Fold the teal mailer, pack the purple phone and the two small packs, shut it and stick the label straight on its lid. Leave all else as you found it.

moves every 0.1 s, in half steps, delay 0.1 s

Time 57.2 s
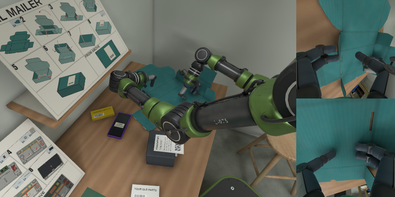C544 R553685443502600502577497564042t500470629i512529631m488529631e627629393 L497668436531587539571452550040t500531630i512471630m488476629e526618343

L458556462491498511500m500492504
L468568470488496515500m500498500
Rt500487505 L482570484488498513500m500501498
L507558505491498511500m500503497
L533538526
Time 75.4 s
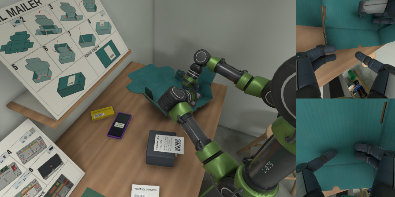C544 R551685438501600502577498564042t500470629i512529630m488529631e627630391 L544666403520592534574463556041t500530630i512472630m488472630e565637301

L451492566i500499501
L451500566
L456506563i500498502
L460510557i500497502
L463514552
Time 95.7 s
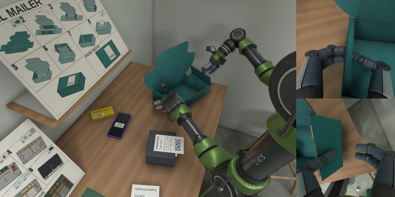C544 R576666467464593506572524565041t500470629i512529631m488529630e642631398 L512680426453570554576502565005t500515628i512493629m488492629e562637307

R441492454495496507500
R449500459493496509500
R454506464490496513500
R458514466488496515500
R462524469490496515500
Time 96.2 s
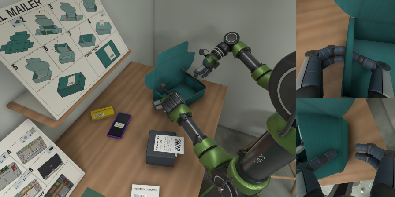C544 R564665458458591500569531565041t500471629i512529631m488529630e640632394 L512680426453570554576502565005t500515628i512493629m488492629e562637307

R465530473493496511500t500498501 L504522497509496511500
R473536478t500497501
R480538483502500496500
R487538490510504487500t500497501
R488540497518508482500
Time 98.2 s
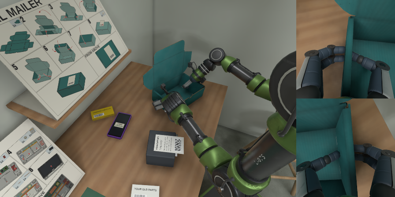C544 R555682458475593528578502563022t500482624i512520627m488521627e637633387 L512680426452570552575502566004t500513628i512492629m488492629e562637307

R502510502495498505500t500505500i500490499m500490499
R502508500489494511500t500506500m500490499
R502506500486490516500t500506499
R502506500483490520500t500508497i500491498m500490498
R504506501483490522500
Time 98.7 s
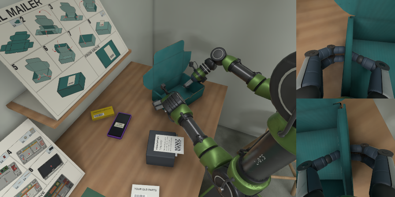C544 R556682459469592523576509565017t500482627i512516628m488517628e637633388 L512680426452570552575502566004t500513628i512492629m488492629e562637307

R504506501481490522500t500509496m500491498
R504504501483488524500
R504504501483488524500
R504502501487488527500t500512494i500493498m500492498
R504500501487488525500
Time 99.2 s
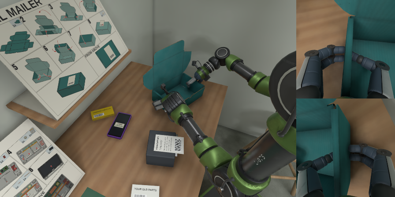C544 R556682459454588510568528568016t500481628i512514627m488514627e638632392 L512680426452570552575502566004t500513628i512492629m488492629e562637307

R502500498491490521500
R502500498494494513500
R500500498t500512493i500493499m500493499
hold
hold
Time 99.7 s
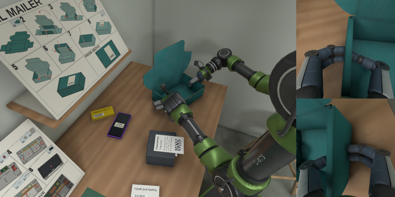C544 R557682460445583503561538570010t500485627i512512627m488512627e639632395 L512680426452570552575502566004t500513628i512492629m488492629e562637307

Rt500510494i500493498m500492498
hold
R498498498497498508500
R499496496495496511500
R499496496495496511500
hold
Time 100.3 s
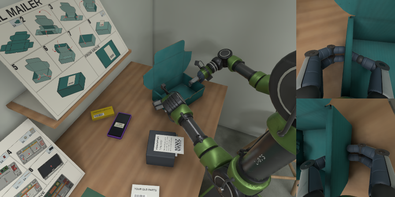C544 R557681460442581502559541570009t500485628i512511628m488512627e639631395 L512680426452570553575502566004t500513628i512492629m488492629e562637307

R498498498499498504500
hold
hold
hold
R496498499510506497500t500509495i500494499m500494500 Lt500489493i500508496m500507496
R494498499521512491500t500507495i500495499m500495500 Lt500491494i500507497m500506497
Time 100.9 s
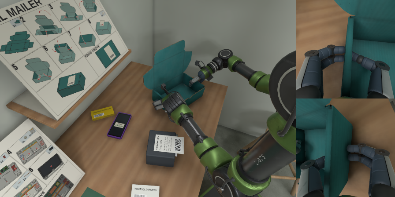C544 R557681460441581501558542570009t500485628i512511628m488512627e639631396 L512680426452570553575502566004t500513628i512492629m488492629e562637307

R494496501532516488500t500506496i500496500m500496501 Lt500492495i500506498m500505498
R494496501534518486500i500497499m500497500 Lt500493496i500505498
R494498503538520487500t500505497m500497500 Lm500504498
R496500503540522487500t500503498
R496502503542524489500t500504499i500496499m500496500 Lt500494496
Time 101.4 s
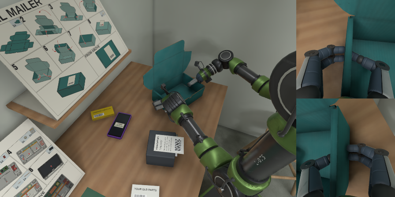C544 R556681460449583522568522570008t500486627i512511629m488512628e642634387 L512680426452570553575502566005t500513628i512492629m488492629e562637307

R498504504539524491500t500503499 Li500504498
R498506504537522495500 Lt500494497m500504499
R498508504533518498500i500496499m500496500
R498510502526510503500t500503500
R498514502521506509500m500496499
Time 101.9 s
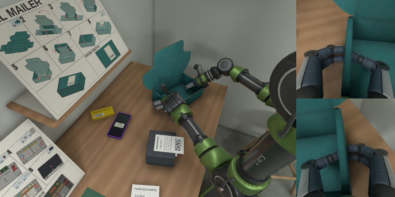C544 R556681462460576552579500561005t500487627i512509629m488510629e646636376 L512680426452570552575502566005t500513629i512491629m488491629e562637307

R498520502519502510500
R498526500519504512500t500505498
R500528500m500496499
Ri500496498
hold
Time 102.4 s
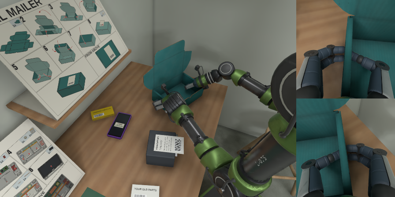C544 R556680462459570558580498560005t500487628i512509629m488509629e648637374 L512680425451569553575502566005t500513629i512491629m488491629e562637307

hold
hold
R498528500515500510500
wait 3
R498522498t500503498i500499499m500498499 L504518501t500497498i500502499m500502499
R498516500513500510500t500501500i500499500m500499500 L504512501t500500499i500501500m500501500
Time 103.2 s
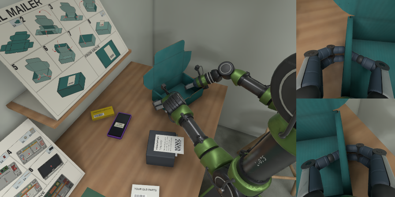C544 R556681462460571558580497559005t500486628i512508629m488509629e647637374 L512680425451569553575502566005t500513629i512491629m488491629e562637307

R498508500507500505500t500499500i500502500m500502500 L504508501503500504500t500502500i500499500m500499500
R500502500500500500500t500497500i500503500m500503500 L502504500500500500500t500503500i500497500m500497500
R498500500t500496500i500504500m500504500 L502502500t500504500i500496500m500496500
R500494498500500502500t500492500i500511500m500510500 L502498500500500500500t500508500i500490500m500490500
R505474491492498499500t500485501i500516501m500516501 L506482499493504491500t500515501i500483501m500483501
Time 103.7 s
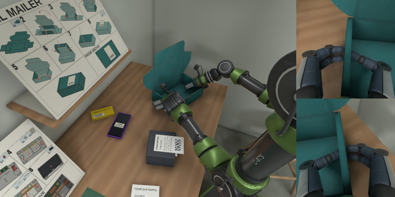C544 R556681462461573556580497559012t500482629i512511629m488512629e647637375 L512680426452571552575502566012t500517629i512488630m488488630e562637307

R510452483477494491500t500488501i500516501m500516501 L511464495482510480500t500512501
R514434482466492486500t500493501 L511444491476512471500
R518428482460492481500t500498500 L512432485470510466500m500495500
R518428484460494481500 L511428479470508464500i500498500
R518432484464494481500i500501500 L511428477470506466500
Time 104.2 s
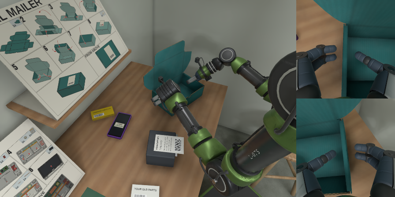C544 R558671459465585540578503563041t500470630i512528631m488529631e644636379 L514671424468584544579498561041t500530630i512472631m488472631e559636312

R516450488472496486500 L508446481479504473500
R511468491483498490500 L506466487486502484500
hold
L501494496
hold
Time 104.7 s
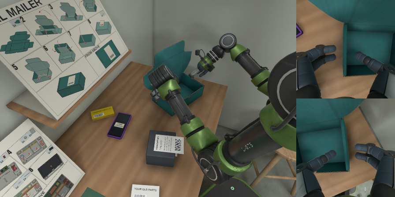C544 R561662457472592525577506564041t500470629i512528631m488529631e640634386 L516663421482592534580494560042t500530630i512471631m488471631e554635320

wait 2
Lt500503502i500497502m500497502
Lt500521510i500480510m500480510
Lt500546510i500452510m500453510
Lt500561499i500436498m500436498
Lt500552489i500445488m500445488
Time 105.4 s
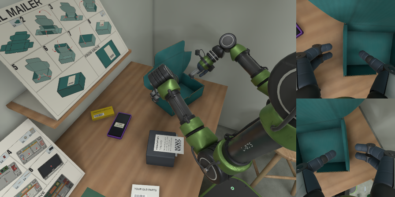C544 R561662457472593525577506564041t500470629i512528631m488529631e639634386 L516663421482593533580494560079t500549639i512453640m488453640e554635320

hold
Lt500515491
hold
hold
R528480520490496503500 L465492477496488498500t500491506i500506504m500506504
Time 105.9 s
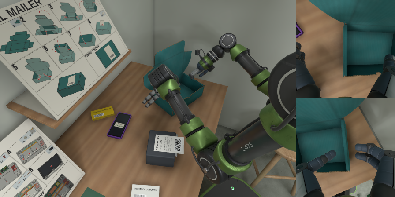C544 R561662457472593525577506564041t500470629i512528631m488529631e639634386 L516663421482593533580494560126t500602628i512399629m488400630e554635320

R553462541479490503500 L429484455495474495500t500489508
R575446560473486507500 L399478437491464493500t500490506
R579446560473484507500 L390480430491462493500t500498501i500505503m500505503
R559460544 L388486429491460493500t500498500i500505502m500504502
L388494427491460493500t500499500i500505502m500504502
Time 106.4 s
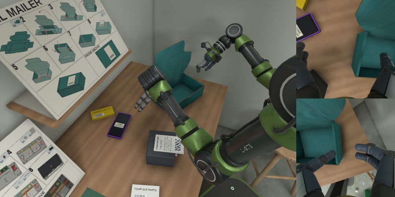C544 R570656465468594511572517567042t500470629i512529631m488529631e639631396 L502660413481594527569494572126t500592634i512405633m488405634e551634320

L388502427491460493500t500496503i500499500m500499500
R502496498 L388510427493460495500t500500501i500501501m500501501
L390524430493460495500
L399538435493460493500m500502501
L425564452493466493500
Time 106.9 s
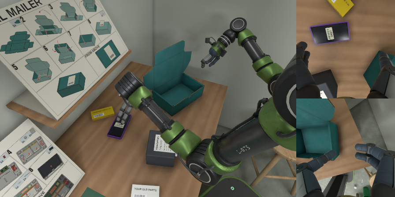C544 R574653467467594507570520568042t500470629i512529631m488529631e639630400 L478661398480597515545495589126t500591635i512408635m488408635e544633319

L453582470495472495500
L482574486496480498500
L495548493
hold
hold
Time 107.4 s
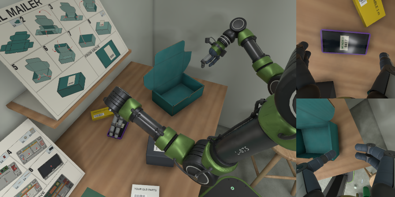C544 R574653467467594507570520568042t500470629i512529631m488529631e639630400 L468674391482598508527497596126t500592635i512409636m488409636e542633318

hold
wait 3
L502496498
hold
hold
hold
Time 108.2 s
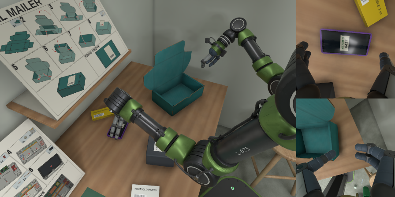C544 R574653467467594507570520568042t500470629i512529631m488529631e639630400 L468675391481598508526497596126t500592635i512409636m488409636e542633318

L496508501498500498500
L490518503499500496500
L485526506497500494500
L483528506497500494500
L485528506494500487500
L490526503490500481500
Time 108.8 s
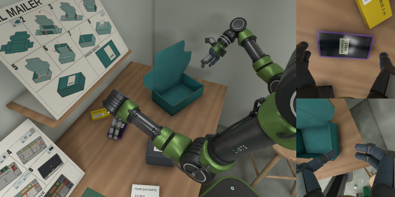C544 R574653467467594507570520568042t500470629i512529631m488529631e639630400 L466679392484599506526498596126t500592635i512409636m488409636e540632320

L496524501489500474500
L498518500489500476500
L498510500492500483500
hold
hold
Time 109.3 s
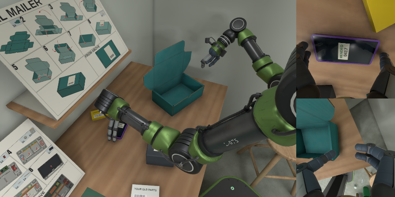C544 R574653467467594507571520568042t500470629i512529631m488529631e639630400 L465684393499600500526501596126t500592635i512409636m488409636e531628325

hold
R502498498
hold
Lt500492505i500505504m500506504
hold
Lt500493505i500505504m500506504
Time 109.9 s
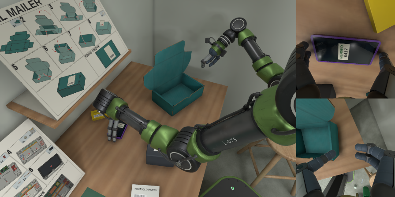C544 R574653467467594507570520568042t500470629i512529631m488529631e639630400 L465684393500600499526501596126t500589637i512411637m488411637e530627326

Lt500495504i500506504m500505504
Lt500495503i500506504m500505503
Lt500492505i500506504m500505504
Lt500491505i500506504m500507504
L502502498i500507504
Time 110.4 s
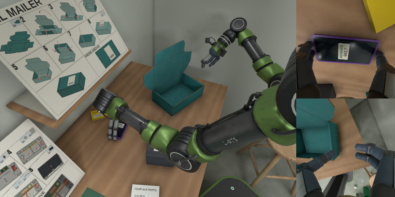C544 R574653467467594507570520568042t500470629i512529631m488529631e639630400 L465683393500600499526501596126t500584641i512417642m488417642e530627326

Lt500491504i500508504m500509504
Lt500494503i500505502m500505502
Lt500489505i500509504m500508504
Lt500483507i500512505m500512505
L502502498501500504500t500481507i500514505m500513505
L502496496505500511500m500514505
L506486497508500517500
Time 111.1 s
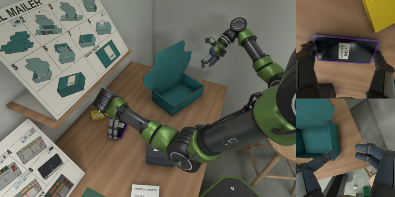C544 R574653467467594507570520568042t500470629i512529631m488529631e639630400 L465683393499600500526500596126t500581643i512420644m488420644e531627325

L509472495509500523500
L515456494511500526500
L519446490511500524500
L519448490508500517500
hold
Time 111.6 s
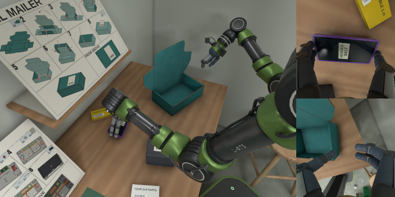C544 R574653467467594507570520568042t500470629i512529631m488529631e639630400 L467676392483598507526498596126t500580643i512420643m488420643e539632320

L504482497
L502494498
hold
hold
hold
L541482513501510496500
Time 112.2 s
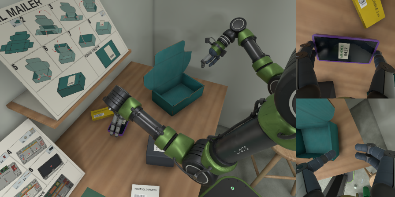C544 R574653467467594507570520568042t500470629i512529631m488529631e639630400 L468673391481598507526498596126t500580643i512420643m488420643e542633318

L579464528499518494500
L610450542497526492500t500484506i500515506
L619444545495528491500
L621446546495528491500
L623450546495528491500
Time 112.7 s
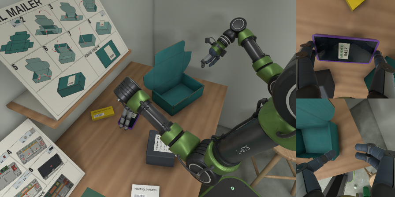C544 R574653467467594507571520568042t500470629i512529631m488529631e639630400 L482667397486599508538498593126t500580643i512420643m488420643e545633319

L625458546493528491500
L627466546493528491500
L629478549493528491500
L631486549493528491500
L631492551493528491500
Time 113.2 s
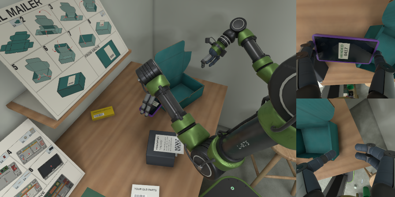C544 R574653467467594507570520568042t500470629i512529631m488529631e639630400 L508659407493600506556499583126t500580643i512420644m488420643e549633323

L628496555493530493500
L616498569493530493500
L600502587493528493500
L575508608495520495500
L554514616497514496500
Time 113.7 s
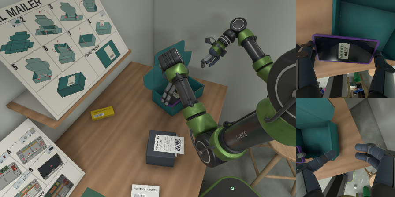C544 R574653467467594507571520568042t500470629i512529631m488529631e639630400 L534659421498600501572501570126t500580643i512420644m488420643e553631332

L529528586
L514546546
L502568512502500500500
L500580498
L499580496
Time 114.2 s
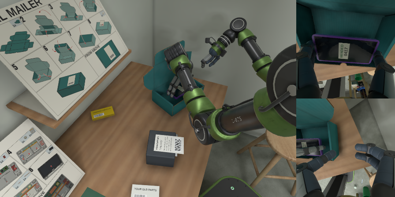C544 R574653468467594507570520568042t500470629i512529631m488529631e639630400 L541666437500600499576501565126t500580643i512420644m488420643e552626344

L498570498
L498554498t500485506m500515506
L500540498
L501524496
L501514496
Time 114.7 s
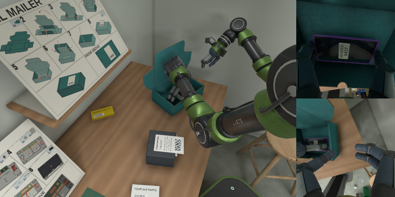C544 R574653468467594507570520568042t500470629i512529631m488529631e639630400 L540680437500600499576501565126t500581643i512420644m488420644e553626343

L500506498
L500502498
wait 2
Lt500492504i500507503m500507503
Lt500499500i500500501m500500501
Lt500501499i500498499m500498499
Lt500503498i500497498m500497498
Lt500504497i500497497m500497497
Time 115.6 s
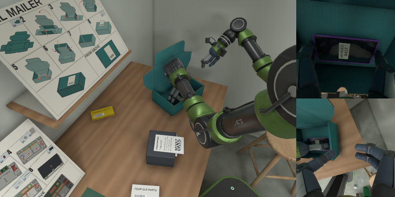C544 R574653467467594507570520568042t500470629i512529631m488529631e639630400 L540682437499600499576501565126t500582642i512419644m488419644e553627342

Lt500506496i500494495m500493495
Lt500506496i500495496m500495496
Lt500503498i500497498
Lt500499500m500500499
Lt500499501
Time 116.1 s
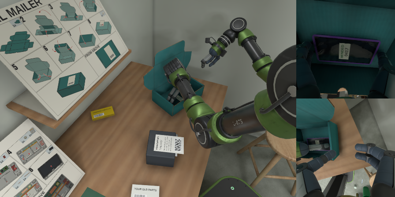C544 R574653467467594507570520568042t500470629i512529631m488529631e639630400 L540682437500600499576501565126t500588637i512413639m488413639e553627342

Lt500499501
L500496498
L500490498
L500478498
L500456498
L500428498
L500402498
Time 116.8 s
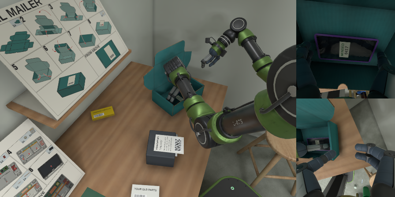C544 R574653467467594507570520568042t500470629i512529631m488529631e639630400 L541680437500600499576501565126t500587638i512413639m488414639e553627342

L500384498
L500398498
L500434498
hold
hold
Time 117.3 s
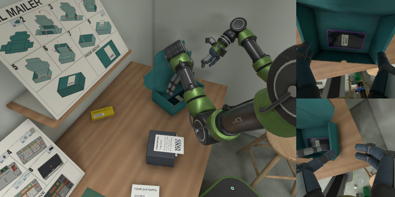C544 R574653467467594507570520568042t500470629i512529631m488529631e639630400 L541660437499600500576501565126t500587638i512413639m488414639e552625345

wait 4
L498498498
hold
hold
hold
Lm500500501
L500500498t500498501i500502501m500502502
Lt500494504i500506504m500506504
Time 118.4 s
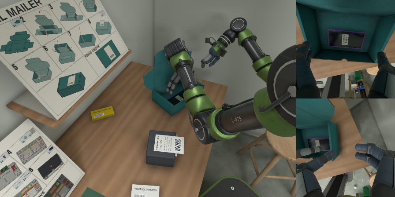C544 R574653467467594507570520568042t500470629i512529631m488529631e639630400 L540659437500600499576501565126t500587638i512413639m488414639e552625345

Lt500490506i500510506m500510506
Lt500490506i500511506m500511506
Li500508505
Lt500496502
hold
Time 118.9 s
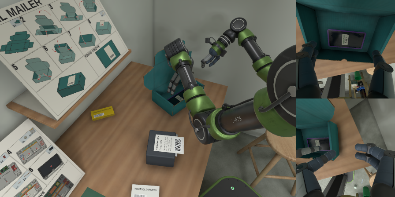C544 R574653467467594507570520568042t500470629i512529631m488529631e639630400 L540659437500600499576501565126t500577644i512424645m488424645e552625345

hold
L466498467499476508500t500495500i500505500m500506500
L431498437500452514500t500487501i500513500m500513501
L404498411501432520500t500488500m500513500
L397498404503428523500t500489500i500510499m500512500
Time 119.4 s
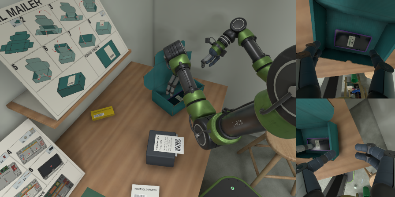C544 R575653468467594507570520568042t500470629i512529631m488529631e639630400 L534659431495600499564504576116t500568646i512434647m488434647e552627341

L395498406503430525500t500490499i500510499m500511499
L393500410505432525500t500489500i500511500m500512500
L387504421507434527500t500489500i500512500m500511500
L380510432506436529500t500495500i500505500m500506500
L373518450508440529500t500495500i500505500m500504500
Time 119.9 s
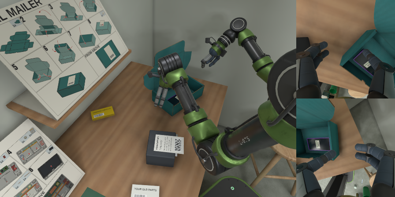C544 R574653467467594507570520568042t500470629i512529631m488529631e639630400 L511660413480598496519508598084t500552646i512450647m488451646e554633325

L369522465510444532500t500498500i500502500
L366526477510448532500t500492500i500507500m500507500
L365528483510452534500t500498500i500502500m500502500
L365528487512456534500t500492500i500506500m500506500
L364530489512460534500t500502500i500499500m500497500
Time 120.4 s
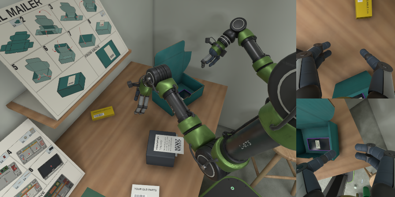C544 R574653467467594507570520568042t500470629i512529631m488529631e639630400 L483665406462592491478501598073t500546646i512455647m488456646e552634322

L362530493511470528500t500502500
L363528497506482519500
L369526512
L382524525501498504500
L414518525
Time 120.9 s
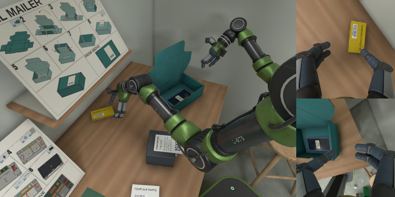C544 R574653467467594507570520568042t500470629i512529631m488529631e639630400 L455671405451586487462492592076t500547646i512455647m488454646e544631327

L449510518
L479502509
L494498503
hold
hold
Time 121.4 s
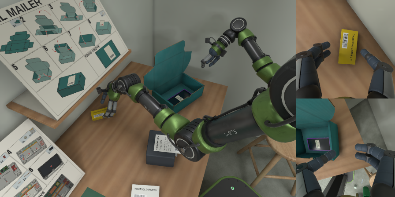C544 R574653467467594507570520568042t500470629i512529631m488529631e639630400 L446673409451586488463491592076t500547646i512454647m488454646e537627333

hold
L490508503498502498500
L479518503499504496500
L475526507497504494500
L477530507497504492500
L485530506494502487500
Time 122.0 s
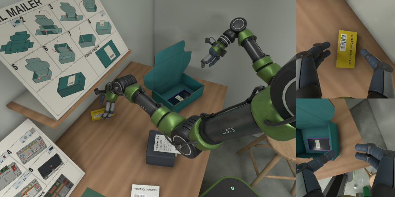C544 R574653467467594507570520568042t500470629i512529631m488529631e639630400 L443676410452587488464494593076t500547646i512454647m488454646e534625335

L491530505490500481500
L496524501489500476500
L496518501491500477500
L498512498494500483500
Lm500501501
